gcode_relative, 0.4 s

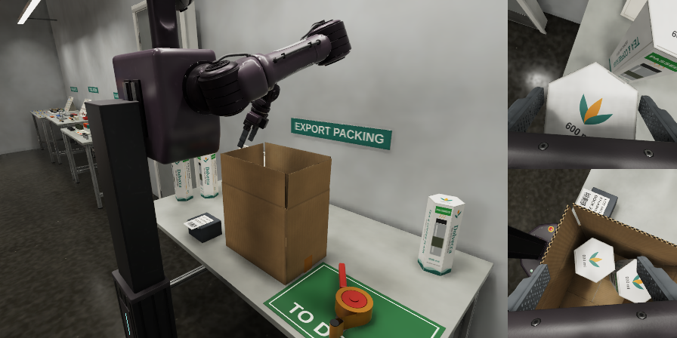R 383 87 466, -21 38 -90, 87 48 0, 101. L 446 762 269, 42 10 -90, 23 -97 0, 110. Base. Camera -332 -780 725, 62 72 -32, 75 -66 -3

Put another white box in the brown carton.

T1 G91 G1 X-0.4 Y-0.4 Z0.2
T2 G91 G1 X-0.1 Y-0.1 Z-21.8 A-0.3 B-0.2 C0.1 S72.4
